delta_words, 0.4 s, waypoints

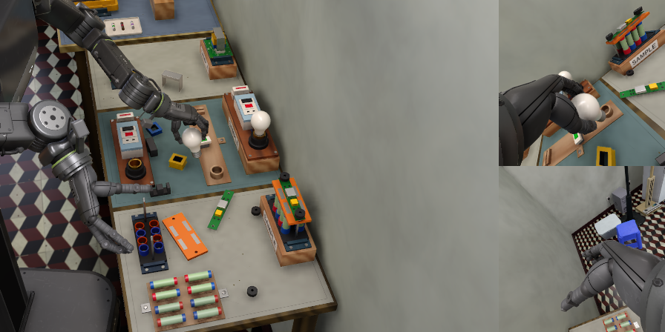R -130 810 672, 92 39 -2, -20 44 -88, 81, tips 13 -10 103, 18 89 104, 3 90 105, -11 90 102, -24 88 86. L -76 1192 1272, 25 97 -3, -95 24 -18, 47, tips 12 -9 104, 20 -68 105, 5 -69 105, -8 -34 48, -18 -34 44. Base. Camera 1339, 5 71 70, 100 -6 0

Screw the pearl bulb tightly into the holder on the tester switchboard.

R right 1 L left 80 up 3 near 16 tipnear 4 ccw 12 tipleft 2 close 14t501481498i499510499m500510498r499499499l500499499 B500500500
